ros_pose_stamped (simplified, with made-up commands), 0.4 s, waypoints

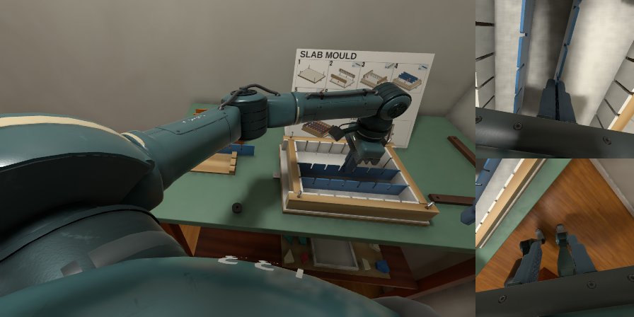R 428 -146 210, 0 0 -100, 0 -100 0, 41. L 577 55 60, 0 0 -100, 83 56 0, 2. Base. Head 40 46. Camera 91 52 484, 53 45 -72, 64 -77 0
right_pose: {position: {x: 0.4278, y: -0.1459, z: 0.2103}, orientation: {x: 1.000, y: 0.000, z: -0.002, w: 0.002}}
right_gripper: {position: 0.0405}
left_pose: {position: {x: 0.5775, y: 0.0554, z: 0.0595}, orientation: {x: -0.468, y: -0.884, z: 0.000, w: 0.002}}
left_gripper: {position: 0.0018}
base: {forward: 0.0000, left: 0.0000, turn_left: 0.000}
head: {pan: 0.698, tilt: 0.801}

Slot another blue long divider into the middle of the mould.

right_pose: {position: {x: 0.4278, y: -0.1458, z: 0.2103}, orientation: {x: 1.000, y: 0.000, z: -0.002, w: 0.003}}
left_pose: {position: {x: 0.5778, y: 0.0554, z: 0.0546}, orientation: {x: -0.467, y: -0.884, z: 0.000, w: 0.001}}
left_gripper: {position: 0.0000}
